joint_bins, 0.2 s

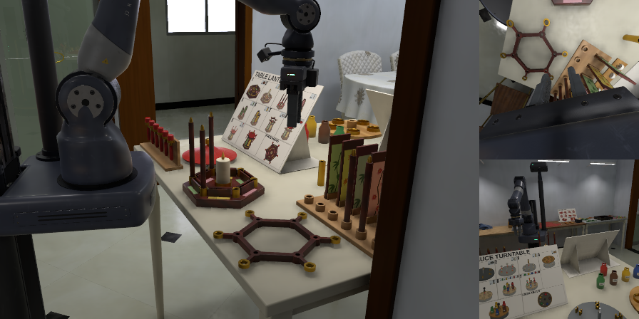R joints -1 28 88 0 64 29, 491 9 253, -1 0 -100, 47 88 0, 33. Torso joints 541. Base. Camera 216 -892 483, 16 93 -33, 99 -16 1

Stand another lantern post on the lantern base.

139 149 99 128 136 117 77 128 128 128 128
